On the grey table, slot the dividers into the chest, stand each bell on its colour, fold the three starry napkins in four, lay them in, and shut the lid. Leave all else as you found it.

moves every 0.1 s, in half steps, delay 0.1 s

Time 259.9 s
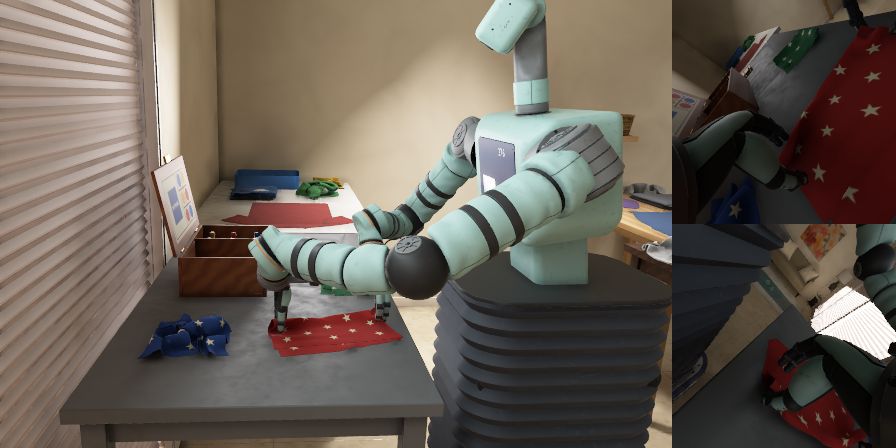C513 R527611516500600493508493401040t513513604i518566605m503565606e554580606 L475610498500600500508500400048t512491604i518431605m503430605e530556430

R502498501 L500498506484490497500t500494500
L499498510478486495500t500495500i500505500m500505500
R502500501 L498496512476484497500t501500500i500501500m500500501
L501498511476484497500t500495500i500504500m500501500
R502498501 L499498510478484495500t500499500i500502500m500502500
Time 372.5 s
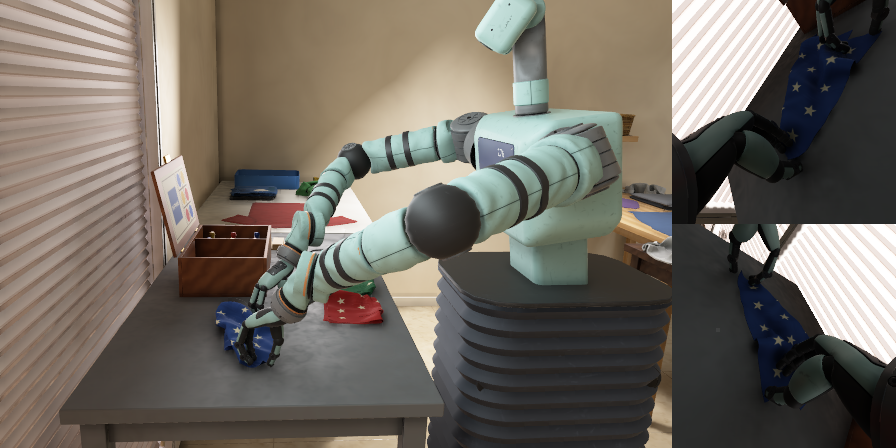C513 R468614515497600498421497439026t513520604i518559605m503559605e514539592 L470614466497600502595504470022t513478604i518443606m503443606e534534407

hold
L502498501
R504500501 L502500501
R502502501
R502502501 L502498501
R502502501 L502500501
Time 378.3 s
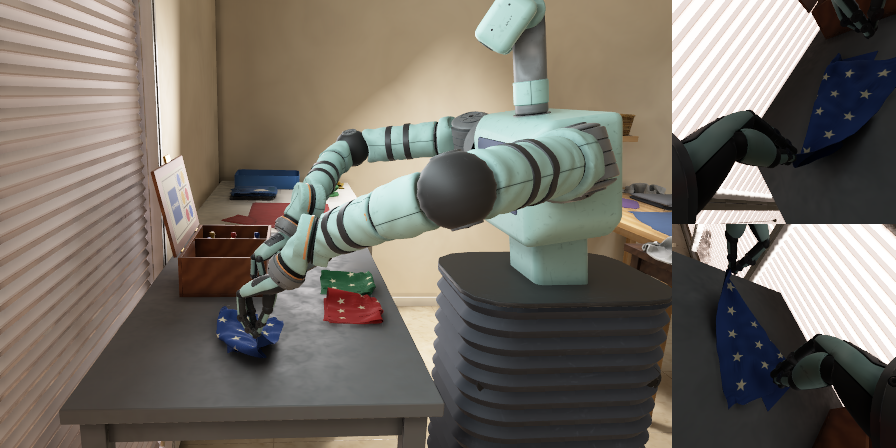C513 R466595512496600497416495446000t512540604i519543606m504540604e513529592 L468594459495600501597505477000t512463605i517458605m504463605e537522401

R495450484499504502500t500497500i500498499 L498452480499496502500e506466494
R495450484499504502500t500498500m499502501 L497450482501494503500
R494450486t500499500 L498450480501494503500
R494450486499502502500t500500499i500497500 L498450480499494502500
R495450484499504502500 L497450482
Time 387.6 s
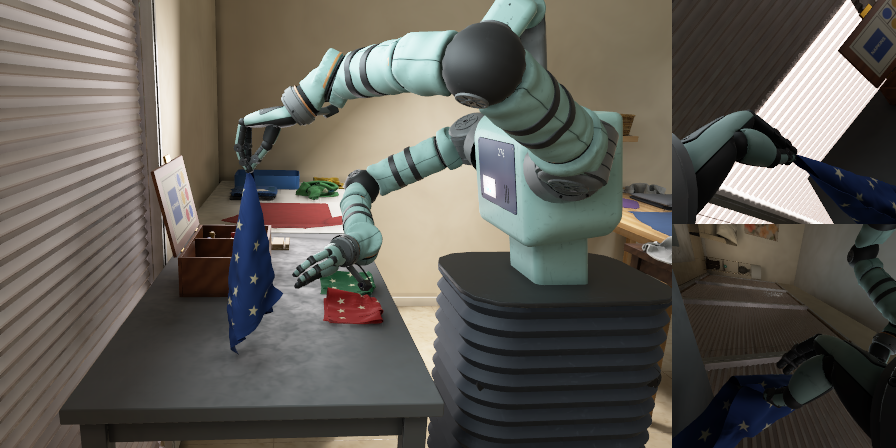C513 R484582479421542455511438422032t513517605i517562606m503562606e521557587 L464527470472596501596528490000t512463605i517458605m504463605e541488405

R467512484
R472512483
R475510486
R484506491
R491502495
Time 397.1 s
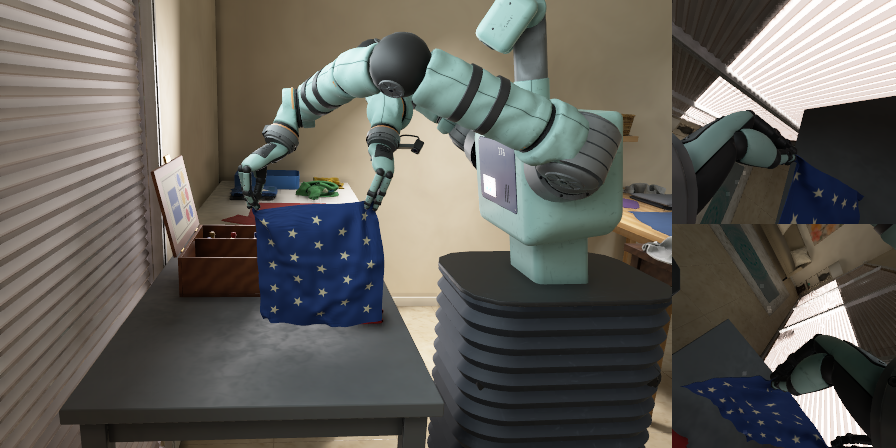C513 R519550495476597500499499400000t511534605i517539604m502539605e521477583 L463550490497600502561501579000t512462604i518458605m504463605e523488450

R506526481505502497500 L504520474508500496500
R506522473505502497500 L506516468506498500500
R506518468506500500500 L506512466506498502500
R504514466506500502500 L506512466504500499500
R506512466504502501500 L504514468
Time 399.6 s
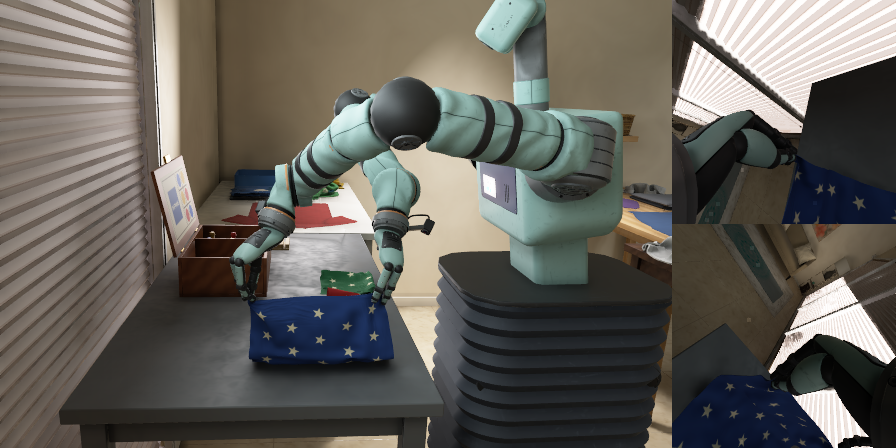C513 R522583463478597499499498400000t511534605i517539604m502539605e511506550 L465581459500600501561500579000t512462604i518458605m504463605e523503427

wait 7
L503496503
R501496503
L501496503
R503498503
hold
hold
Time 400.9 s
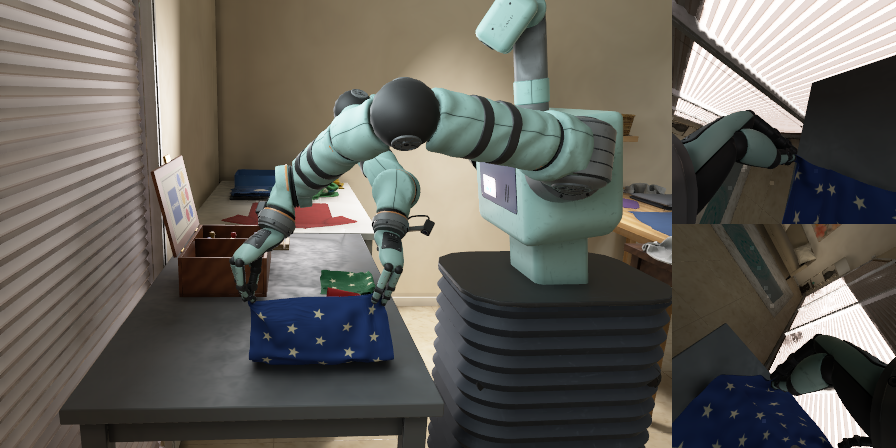C513 R522583464478597499499498400000t511534605i517539604m502539605e511506550 L465581459500600500561500579000t512462604i518458605m504463605e523503427

R501496503 L501498503
R501498509498500499500 L501498509498500499500
R502500515494500500500 L503500516496500501500
R501502523492500500500 L503502524492500500500
R503504530492498500500e490518539 L503504532490500499500
R502506534492498500500 L502506534490500499500
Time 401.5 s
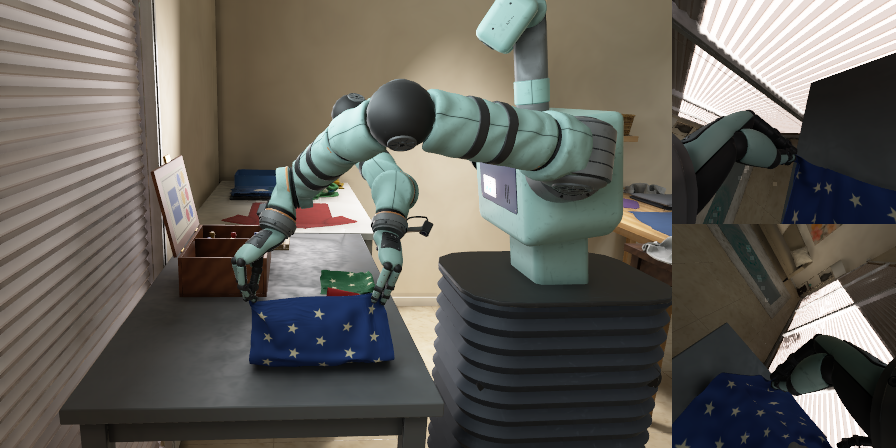C513 R522584466478597495499495400000t511534605i517539604m502538605e510509555 L465582462500600497561502579000t512462604i518458605m504463605e522503431

R502508534490498499500 L502508534490500499500
R503510532488498498500 L504510535489500501500
R503512530486498498500 L504512535487500500500
R503514530485496500500 L503514532485500500500
R503516530487496500500 L503516530485500500500
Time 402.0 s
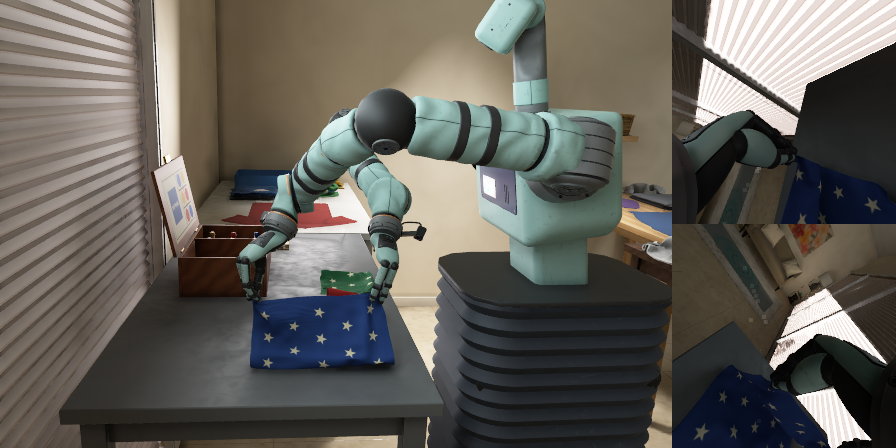C513 R522587476479596483502483402000t511534605i517539604m502538605e508521572 L466586472501599485561511578000t512462604i518458605m504463605e518508447

R504518528488498498500 L503516530485500500500
R504520526486498498500 L504518528485500500500
R505520525485496500500 L504520526487500500500
R503520524487496500500 L503520524487500500500
R502518520488498498500 L504520522488500498500
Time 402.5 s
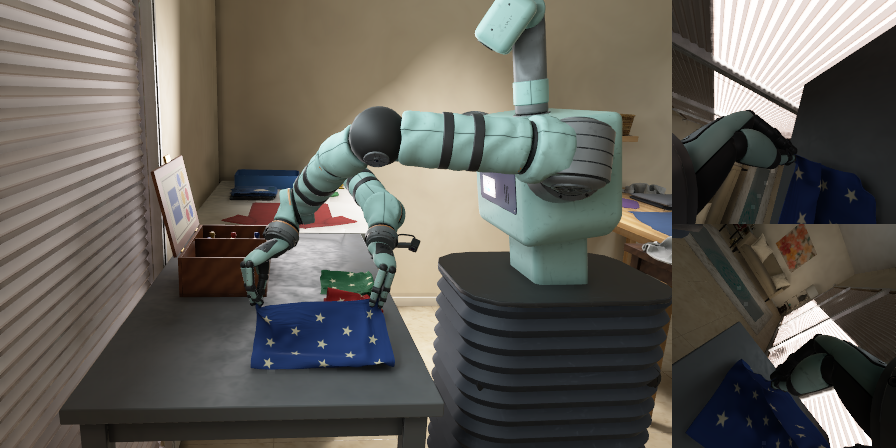C513 R522593483481593469505470405000t511534605i517539604m502538605e512535586 L466592480502596472561521576000t512463604i518458606m504463605e518515460

R503516516490498499500 L505516518490500499500
R502512513494498500500 L505512512492500500500
R503506509496498499500 L502506507
R503502503
hold
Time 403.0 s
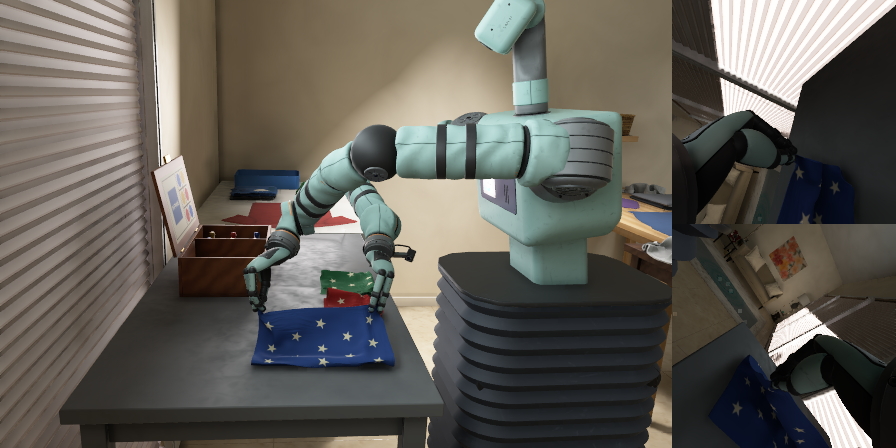C513 R523597487482591463506463407000t511534605i517539604m502538605e515541592 L466596483503593465561526575000t512463604i518458606m504463605e519520467

hold
hold
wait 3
R501498496 L503498497
hold
hold
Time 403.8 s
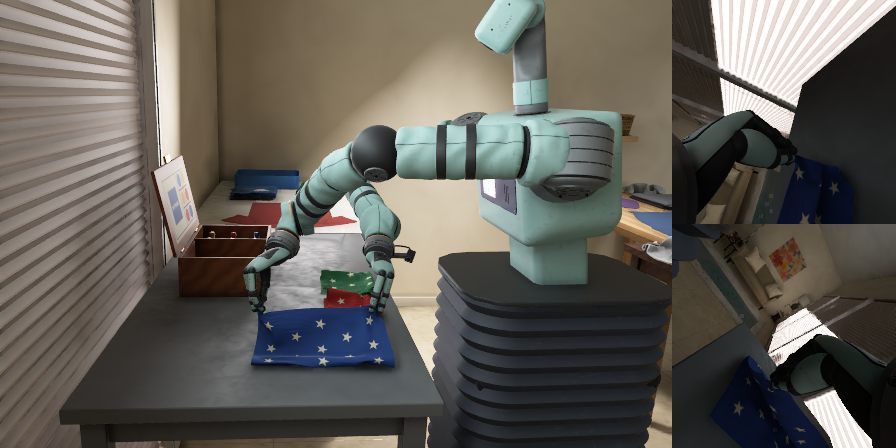C513 R522597486482591463506463407000t511534605i517539604m502538605e515541592 L466596483503594465561526575000t512463604i518458606m504463605e518520466

R503496499
L503496499
R503496499 L503494497
R502492492502502501500 L502490492502500501500
R502484486506502502500 L502484488504500501500
R502476482510502503500 L504476480508500500500
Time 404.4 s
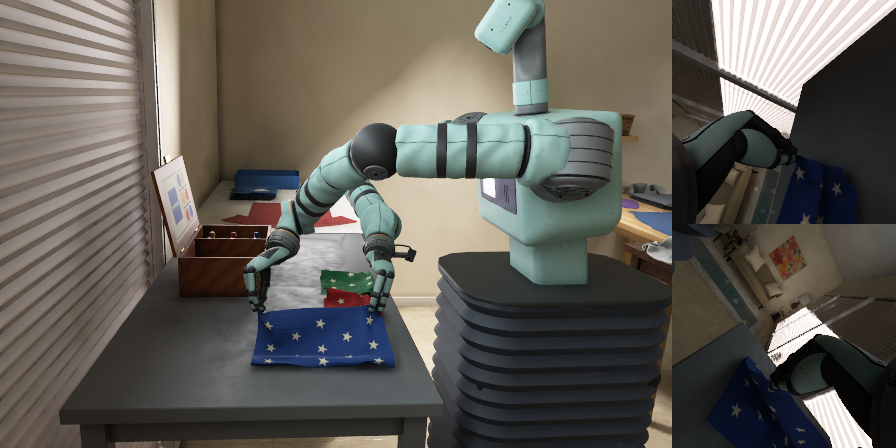C513 R523596485482591464506464407000t511534605i517539604m502538605e515540591 L466595482503594466561526575000t512463604i518458606m504463605e518519465

R503472476512502502500 L504470472512500502500
R504470472514502502500 L503468470514500502500
R504470468516504503500e481440440 L502468467515500500500
R504472466516504501500e485436433 L504472466515500500500
R504476466516504501500e492438432 L503472463516500501500
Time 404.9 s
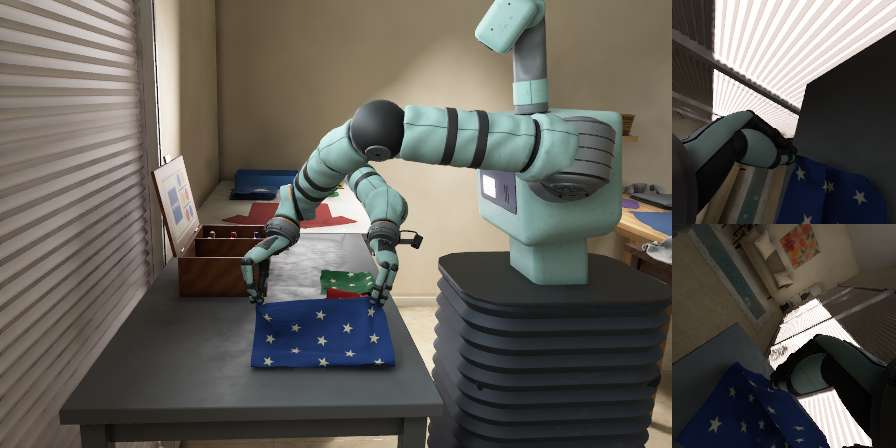C513 R523589478479595477504477403000t511534605i517539604m502538605e509528578 L466588475502597477561517577000t512463604i518458606m504463605e518510453

R503478463516504501500e497442430 L504476461518500502500
R503478463518504502500 L504478461518500502500
R504482461518504503500 L504482459518500502500
R504486459518506503500 L502484459518500502500
R504492459520506502500 L505492458521500500500
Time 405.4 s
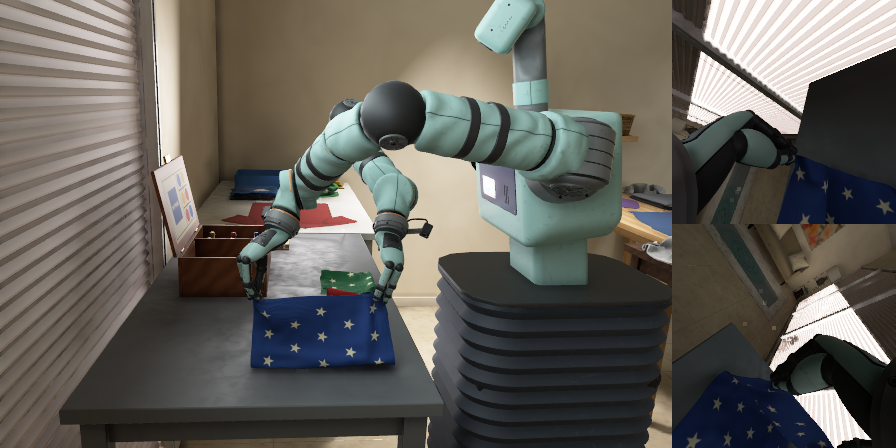C513 R523584467477597496499496400000t511534605i517539604m502538605e510509554 L467582464500600496561503579000t512463604i518458606m504463605e521503431

R504498461521504500500 L505496458523500501500
R504502466516504501500 L504502461520500502500
R504506472512504502500 L503506470514500502500
R503506482508502502500 L503508482508500500500
R502504492504500501500 L502506492504500499500
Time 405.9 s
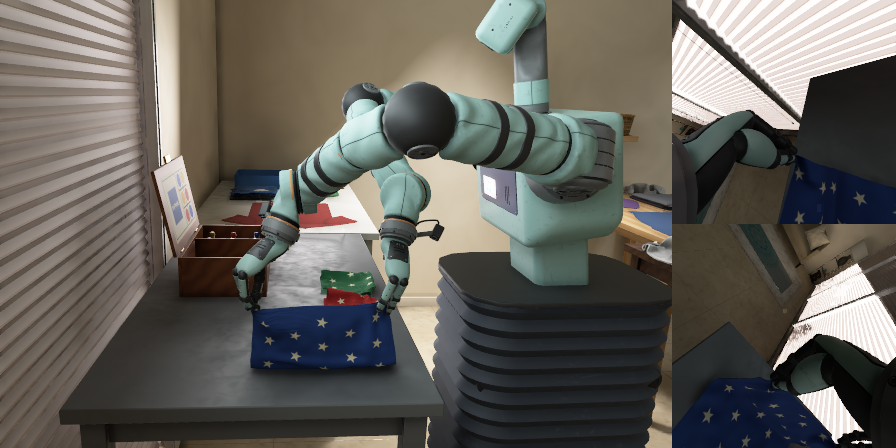C513 R523586459477597511496510401000t511535605i518539604m502538605e515503539 L467584455499599512561491578000t512463604i518458606m504463605e526504418

L501500498
R502498501
hold
hold
hold
hold
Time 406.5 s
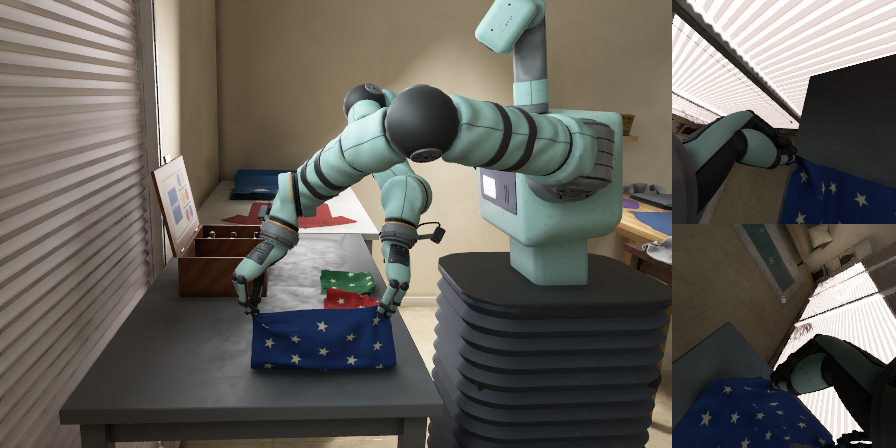C513 R523586458476596512496511401000t511535605i518539604m502538605e516503537 L467585454499599513561490578000t512463604i518458606m504463605e527505417

hold
R502498507 L502496507
hold
R501496504
R501496503
hold
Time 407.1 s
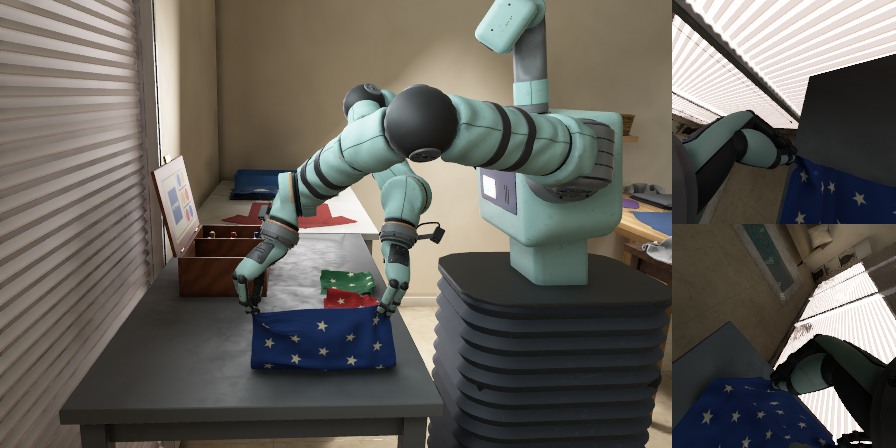C513 R523586459476596512496511401000t511535605i517539604m502538605e516503537 L467584454499599513561490578000t512463604i518458606m504463605e527505417

L501498503
R501498509498500499500 L501498509497500501500
R503498518494500500500 L501498517494500500500
R502498528490498499500 L500498527490500499500
R500498534488496498500 L499498535485500500500
R499500535486496498500 L501500538485500500500
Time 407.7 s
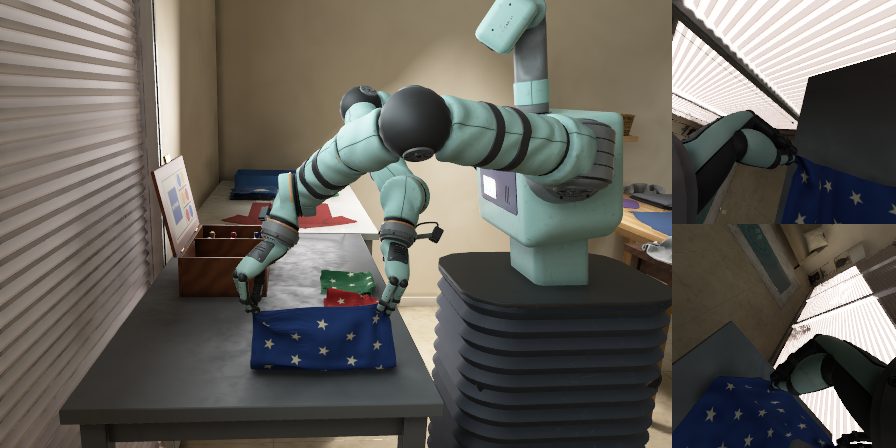C513 R523587462477597507497507400000t511535605i517539604m502538605e514505542 L467585457499600509561493579000t512463604i518458606m504463605e525506421

R501502538485496500500 L501502538485500500500
R501506536485498500500 L501506538484498499500
R502508534485498500500 L501508536484500499500
R501508536486496498500 L501508536484500499500
R501510536486496498500 L501508536485500500500
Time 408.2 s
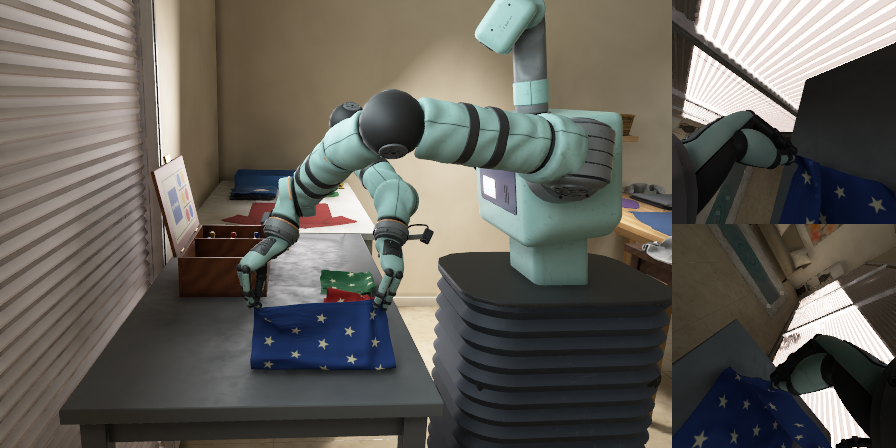C513 R523588471477597493500492400000t511534605i517539604m502538605e509514559 L467587467500600494561504579000t512463604i518458606m504463605e520507436

R500512534485496500500 L500512534485500500500
R501514532485496500500 L500514534485500500500
R501516530486496498500 L501516532485500500500
R502518528486496498500 L501520530485500500500
R501520525487498500500t504521491 L502522528485500500500
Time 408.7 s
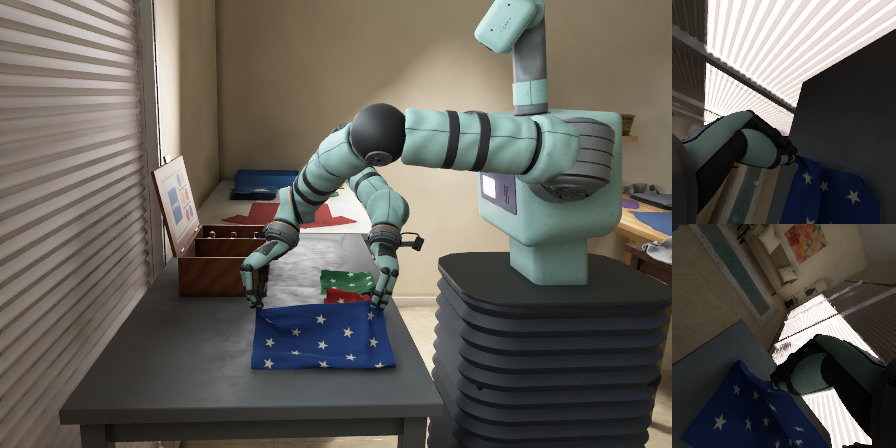C513 R523592480480595478504479402000t511534605i517539604m502538605e509527576 L466591476501598480561515578000t512463604i518458606m504463605e517512452

R501522525487498500500 L502520526487502500500
R501524523486496498500 L501522523487500500500
R499524523486496498500 L501524523485500500500
R500526521487498500500 L502526521487500500500
R501528517489498501500 L501528517490500499500
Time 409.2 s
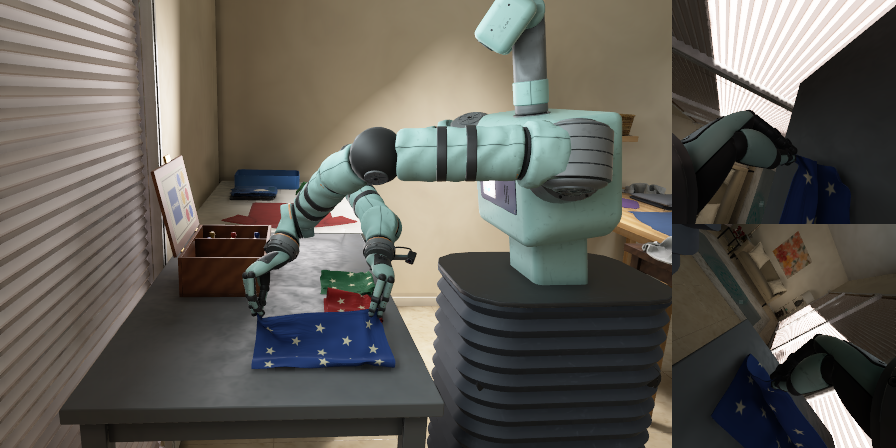C513 R522599486482592465506466406000t511534605i517539604m502538605e514540590 L466598483502594466561525575000t512463604i518458606m504463605e518522466

R500528515488498498500 L500530515488500498500
R500528513488498498500 L500530515487502500500
R501526511490498499500 L501526511489502501500
R502522507492498500500 L502522507491500501500
R501516503494498500500 L503516503
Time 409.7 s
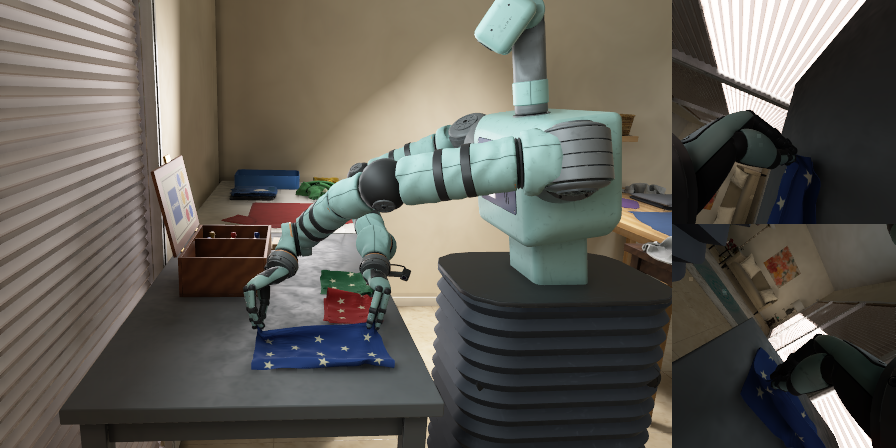C513 R522607490483588455508456411000t511534605i517539604m502538605e522553598 L465607487503590456562533572000t512463604i518458606m504463605e524536477

R502510501 L504510499497502501500
R503504499498500499500
L503498497500500500500
hold
hold
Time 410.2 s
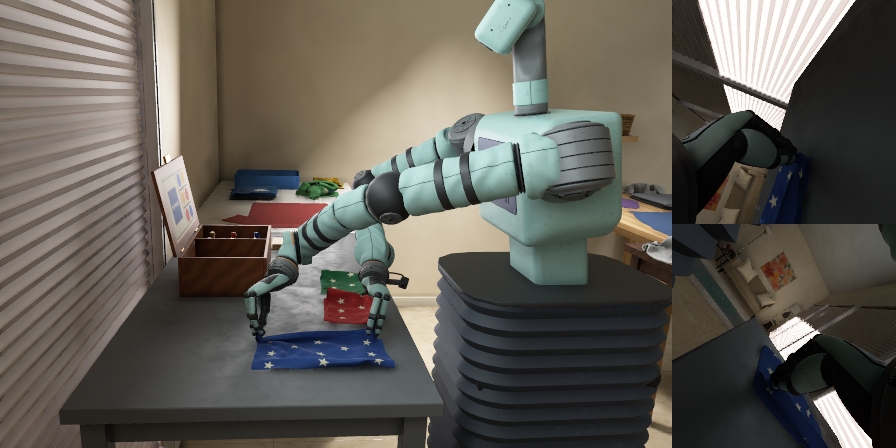C513 R522610491484586452508453412000t511534605i517539604m502538605e525557600 L465610488503589454562535571000t512463604i518458606m504463605e526541481

hold
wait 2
R501496496 L504496495
R502496494 L504496493
hold
hold
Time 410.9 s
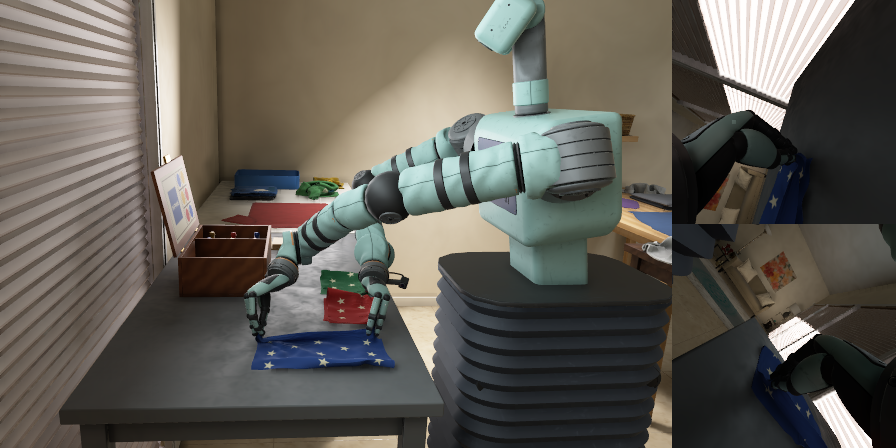C513 R522610490484586452508453412000t511534605i517539604m502538605e525557599 L465610487503589454562535571000t512463604i518458606m504463605e526541480

hold
R501498503 L504498501503500499500e505510497
R503500505 L503500505506502500500e500510492
R501502509501500503500 L502500507511504499500e495502488
R503504511 L501502511513506498500
R503504511502500501500 L500502513513506498500
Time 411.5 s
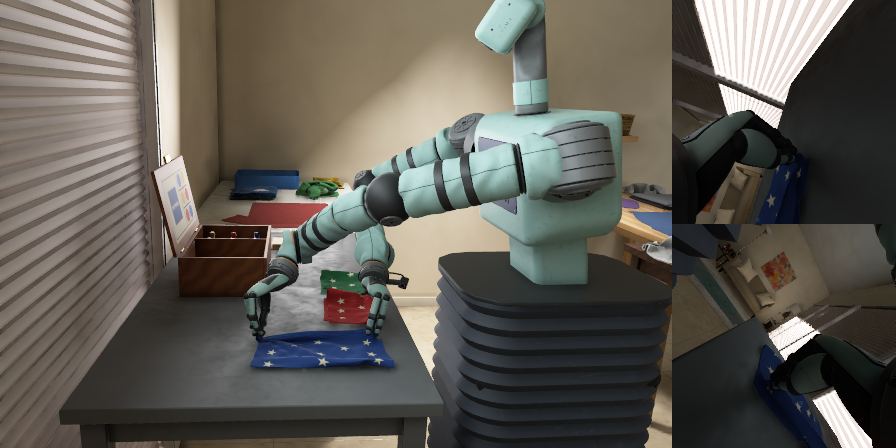C513 R522611492483586452509453412000t511534605i517539604m502538605e526557601 L465611489503591458563531571000t512463604i518458606m504463605e525541478

R503504509 L500502513513506500500
R502500507 L500500506511504499500
R501498504 L501500503506502500500
R502498501
hold
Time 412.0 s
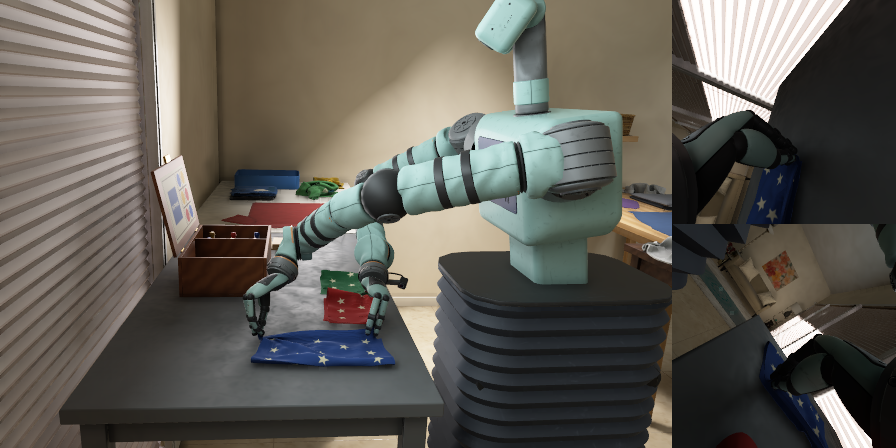C513 R522612494483587453509454412000t511534605i517539604m502538605e527556603 L464612492503594467566523571000t512463604i518458606m504463605e524540475

hold
R502498501504500501500i498488494 L503496499504502499500t503481492
R501496503506502500500t503512495i499495498m501500499 L502496501506502500500t502489495i499508496m499499498
R503496503511502499500t502496499i501510501m501512501 L501494503508500500500t501506499i500492500m499488500
R505496504513502500500t502485500i500519502m500517501 L503494505510502501500t501518501i500484500m499481502
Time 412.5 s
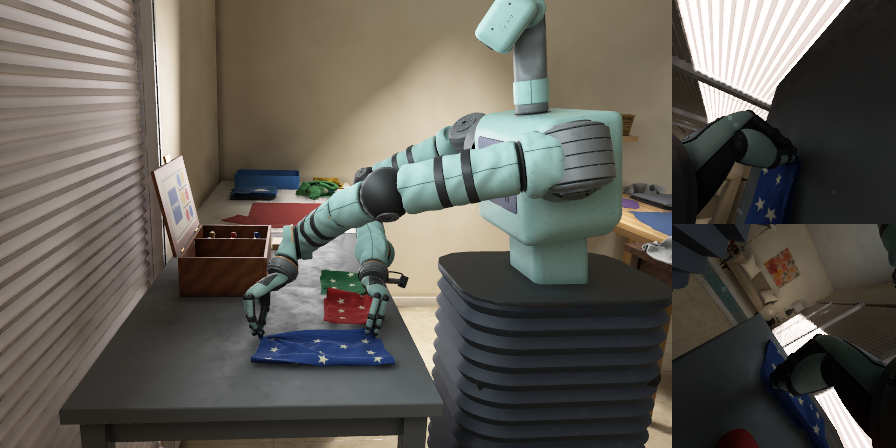C513 R522612495483589457508458410000t510535604i518540605m502542605e525554602 L464612493503596471567520571000t512462603i518456605m503460604e523538474

R503496505515504500500t503483501i500521501m501518500e474466483 L501496504512502502500t501522501i500482500m500480502
R502496507516504501500t502485500i499517499m501514499 L501496504513502500500m500487500
R503496505516504501500t500494500i500507499m501507499 L501496504513502500500t500507500i500495500
R503496505515504500500i500501500 L501494504514502502500t500501500
R503496505514502502500 L501494504512502502500i500501500
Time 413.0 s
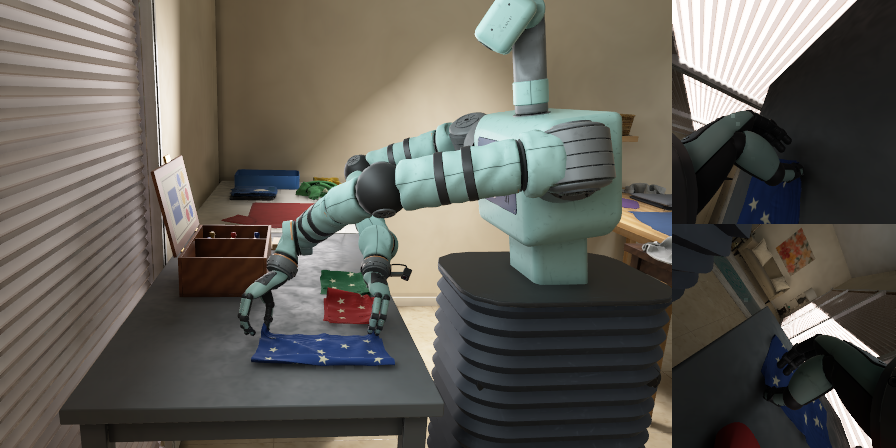C513 R522612497481593469505470405031t513518605i518561605m504561605e519547598 L464612495502598481568513572030t513482605i518439606m503441605e521536470

R501496504512502502500t500501500 L501496503510502501500
R501496503508502500500 L501496503508502500500
R502496501506502500500
R502498501m500499500 L502496501
hold
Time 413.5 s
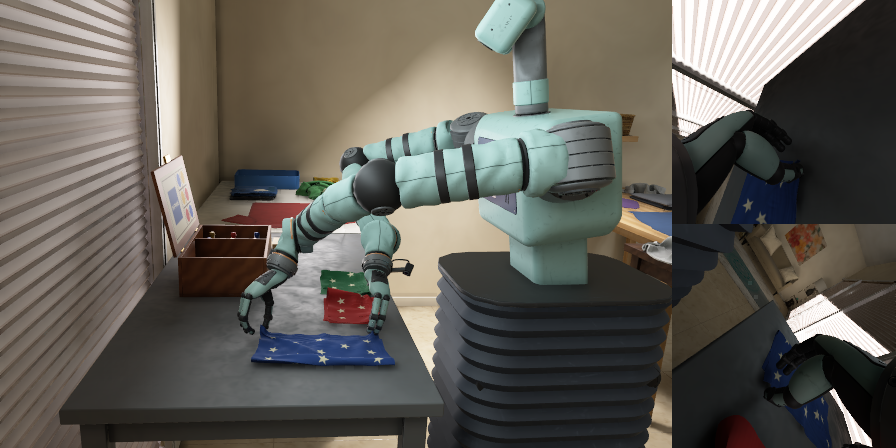C513 R522612499480595478503478402030t513519605i518560606m504561605e516541595 L463612496501599488569508572029t513481605i518440606m503440605e520534466

hold
hold
R503486503502500501500t500494500i500505500m500506501 L502488501503502499500t500505500i500495500m500494500
R501472509506500502500t500492500i500507500m500508501 L499478504504502499500t500508500i500493500m500492500
R500460513508502500500m500507500 L498468506506502500500t500507500
R498454514509506499500 L499462504508504500500
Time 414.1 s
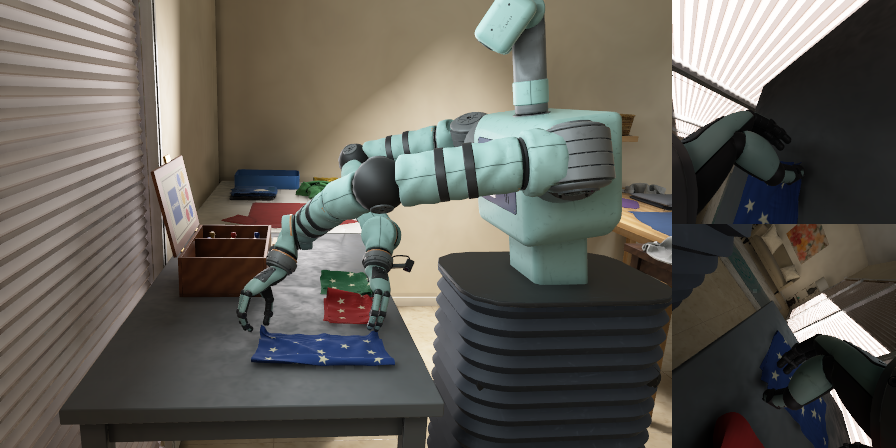C513 R522609500479596480503480402037t513514605i518564606m504564606e515538595 L463610497501599489570507571037t513485605i518436606m503436605e520533466

R496462507507514492500t500499500 L504462495508510502500
R493472502500522485500i500501500 L509466484505516504500
R494474500499526483500e501486504 L516470476505518504500
R492472498499526483500e497482501 L520468470505518504500
R489470496499526483500e497482501 L521466467507520504500
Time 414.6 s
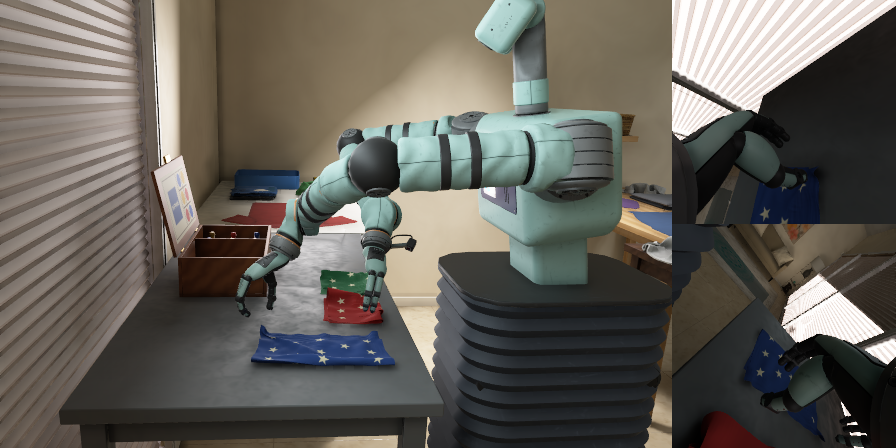C513 R520600502486598486486484402044t513511605i518567606m504568605e514529596 L464601495498600495577505563043t512489605i518433606m503432605e517523455

R484470497499526483500e499484504 L521468467507520504500
R480472496499526483500e498482499 L523468467506518502500
R479476493497528482500e497486495 L523470467504518501500
R481482492498528487500 L523474465505518504500
R483488493498530493500 L527478467505520504500
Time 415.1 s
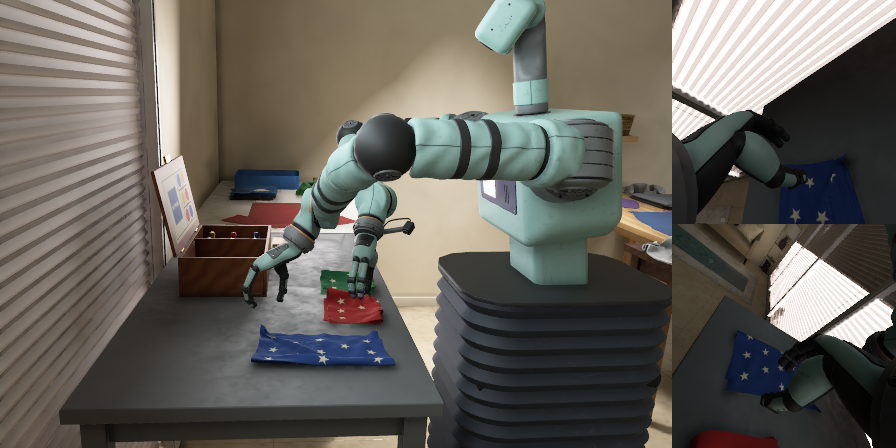C513 R516593501500599486459487410044t513511605i518567606m504568605e513524596 L470593487494600502588504548043t512489605i518433606m503432605e519514436

R483490493497530495500 L527484468506520502500
R481492492497532495500 L526490470506520500500
R480494492497532495500 L528494469506522500500e525494445
R478496489497530495500 L531498468506524500500e527494446
R476494488497530495500 L531498468506524500500
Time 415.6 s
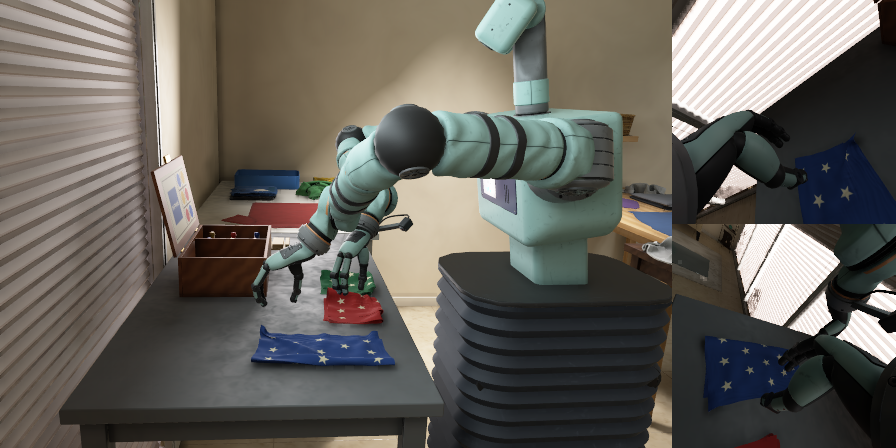C513 R509591499502599483431489428044t513511605i518568606m504568605e513529593 L477589477493599510596504527044t512489605i518433606m503432605e527511416

R474494490497530495500 L533498468506522500500
R474492488497532495500 L533496468506522500500
R474494488497532495500 L533498466506522500500
R476494490497530495500e495504475 L533498466508522500500
R476496490497530495500e496502474 L533498468508522500500
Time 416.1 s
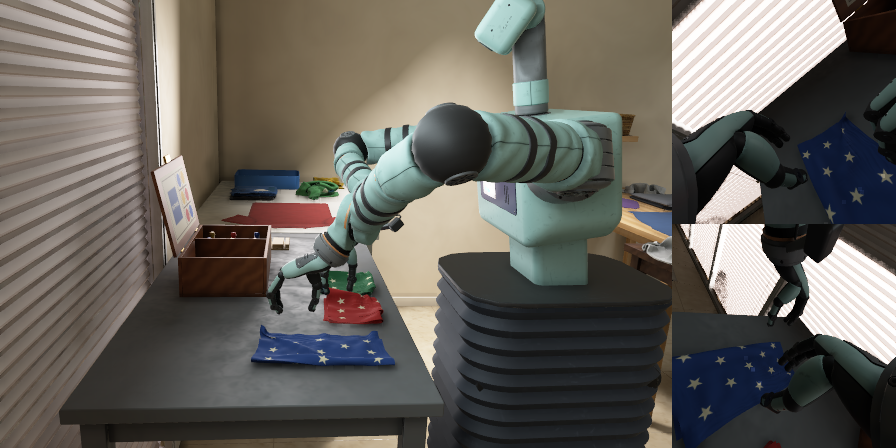C513 R502590496503598480414492449044t513511605i518568606m504568605e512532589 L485590469495599516600504508044t512489605i518433606m503432605e535511403

R476494490497528495500 L530498472506520500500
R481494492497524497500 L524498476504518499500
R487496494499518497500 L518498483504512501500
R492496498501510498500 L513498492502508501500
R497496501500504500500 L507496498
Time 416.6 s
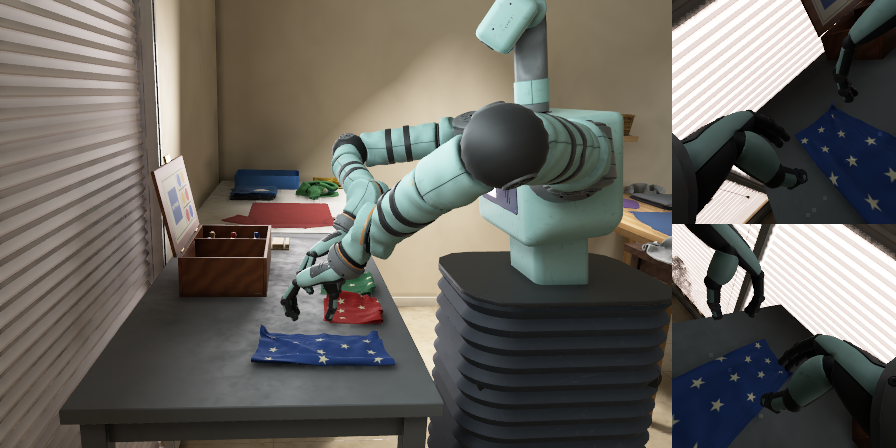C513 R496590493502597478404496473044t513511605i518568606m504568605e511532582 L493590461498597523599504490044t512489605i518433606m503432605e547510392

L502496501
hold
hold
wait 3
L501498504
R501496504
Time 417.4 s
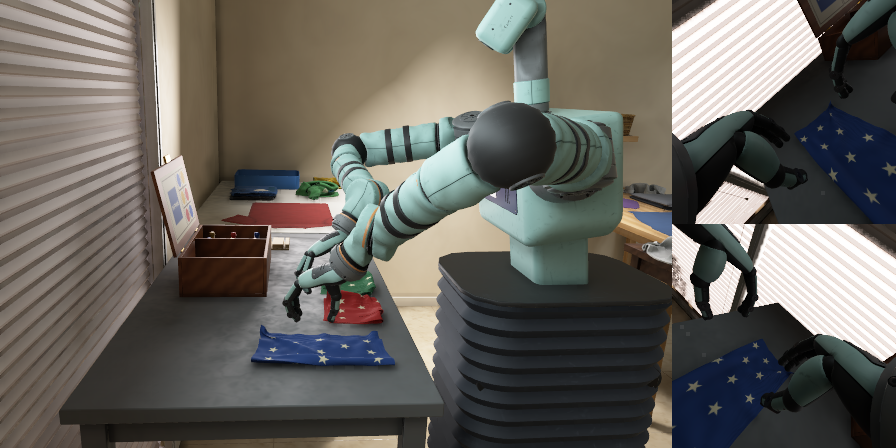C513 R496589493502597478404496473044t513511605i518568606m504568605e511532582 L493590461499597523599504489044t512489605i518433606m503432605e547510392

hold
L503496503
R504498501
L501498503
R501506498 L503504505
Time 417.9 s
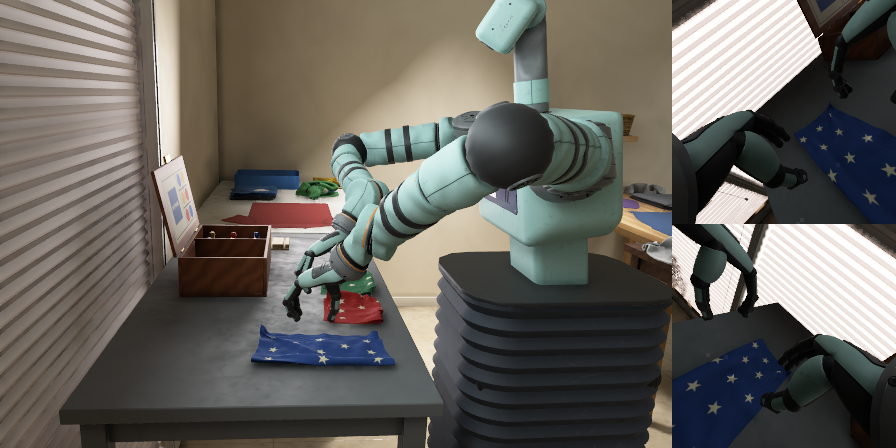C513 R496589493502597478404496473044t513511605i518568606m504568605e511532583 L493590461499597523599504489044t512489605i518433606m503432605e547510392

R499516496 L505514510
R498528493 L507526517
R496538492500502500500 L509534519
R495540490 L508538521
R497542489e505528485 L510540522e478536518
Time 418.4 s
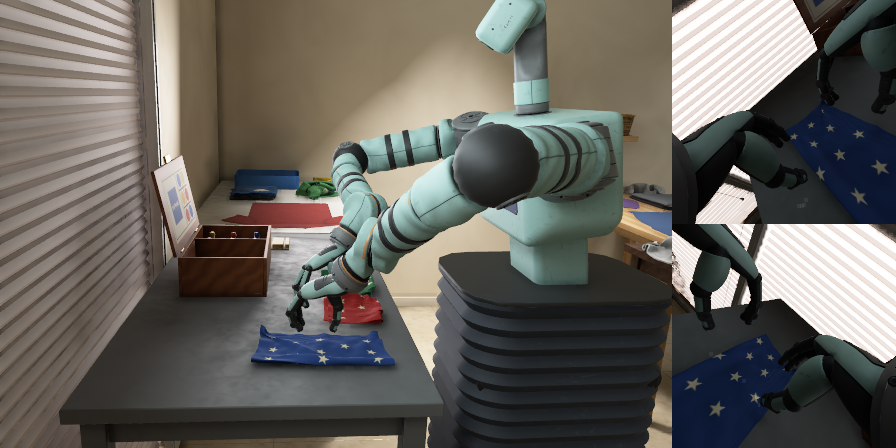C513 R494599491502598478403496474044t513511605i518568606m504568605e512539579 L494598466499597523599504489044t512489605i518433606m503432605e543517395

R499544491e505526485 L510542522
R498544493e509528486 L509542519
R500540494e508528488 L504540514
R501536496e507524490 L503536509
R503526499 L503526505
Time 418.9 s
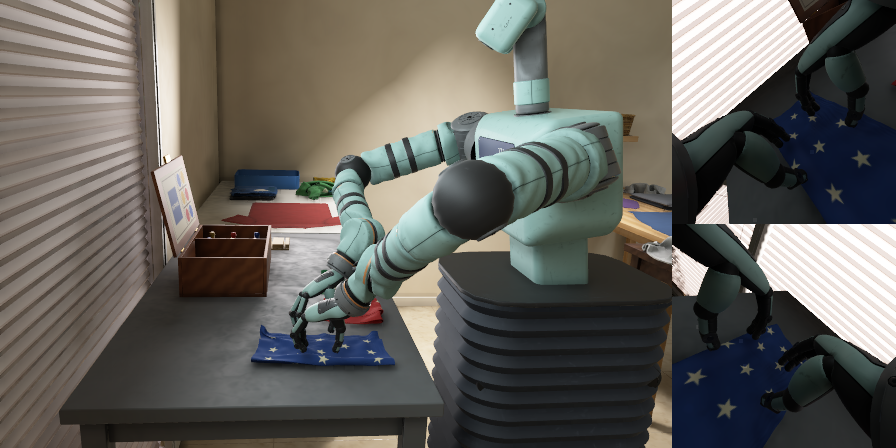C513 R494610489502598478403496474044t513511605i518568606m504568605e513545576 L496610470499597523599504489044t512489605i518433606m503432605e540526398

R503514499 L501514503
R502506501 L502506501
hold
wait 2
R502498501 L501498503
R502500501 L501502503
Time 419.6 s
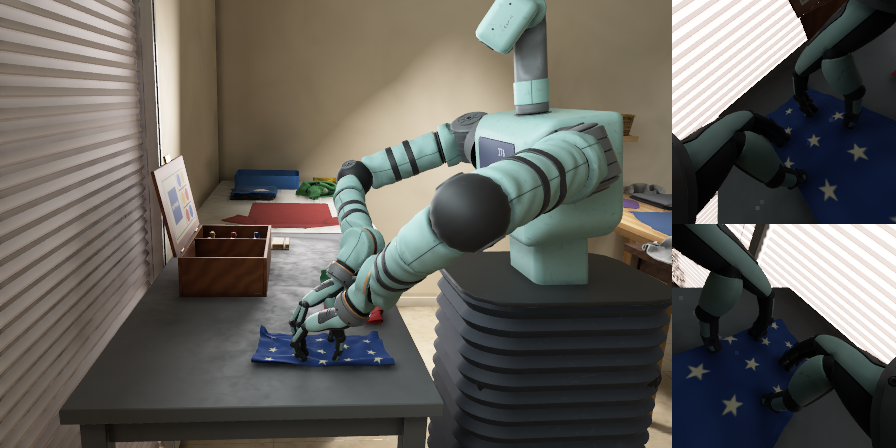C513 R493613488502598478403496474044t513511605i518568606m504568605e514548575 L496613470499597523599504489043t512489605i518433606m503432605e539530399

L501502503
R502498501 L501502503
R502500501 L501502503
R502502501 L501502503
R502502501
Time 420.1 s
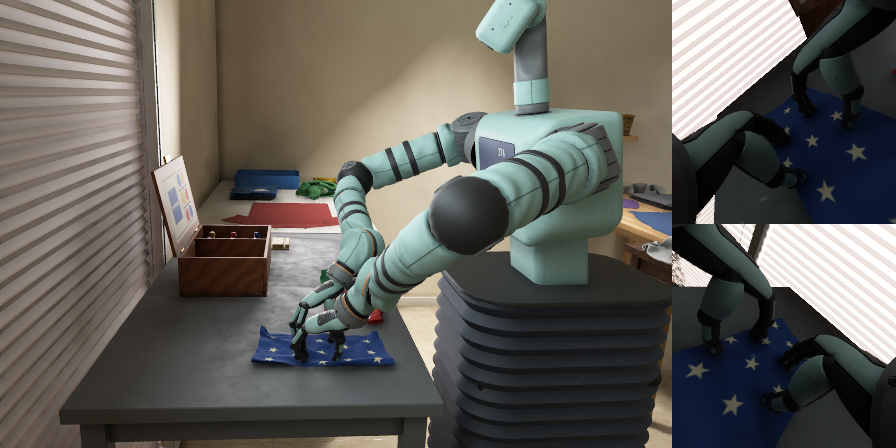C513 R493614488502598478403496474044t513511605i518568606m504568605e514548575 L496614470499597523599504489043t513489605i518433606m503432605e539531399

hold
R503502499
hold
R502502501
Rm500499500
Lm501500501
hold
Rt500502500i500498500m500498500 Lt500497500i500503500m500502500
Rt500505500i500495500m500495500 L502502501t500495500i500505500m500505500
Ri500495500 Li500505500
Ri500494500m500495500 Lt500495500i500506500m500505500
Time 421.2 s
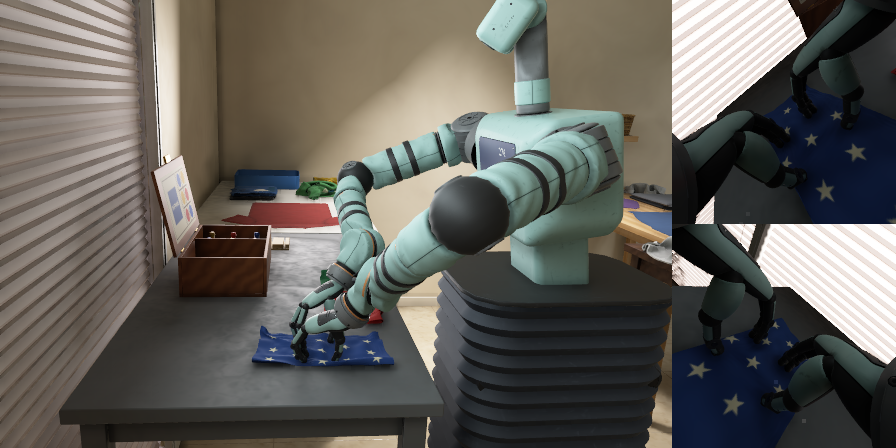C513 R494614488502598478403496474040t513512604i518565606m504565605e514548575 L496614470499597523599504489038t513487605i518436606m504435605e539531400

Rt500504500i500494500m500495500 Lt500495500i500506500m500505500
Rt500504500i500494500 Li500506500m500505500
Rt500505500i500494500m500496500 Lt499496500i500506500m500505500
Ri500494500m500496500 Lt499495500i500506500m500505500
Rt500505500i500494500m500496501 Lt499495500i500506500m500504500
